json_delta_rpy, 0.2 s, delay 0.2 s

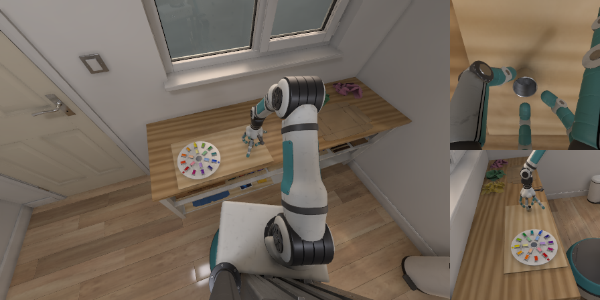R 616 75 58, 0 0 -100, 50 86 0, 50, tips 0 -33 147, 113 -37 129, 19 27 147, -20 27 146, -112 -36 130. Camera 12 193 886, 54 5 -84, 9 -100 0

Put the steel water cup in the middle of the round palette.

{"arm": {"position": {"x": -0.2, "y": 0.8, "z": -2.3}}}
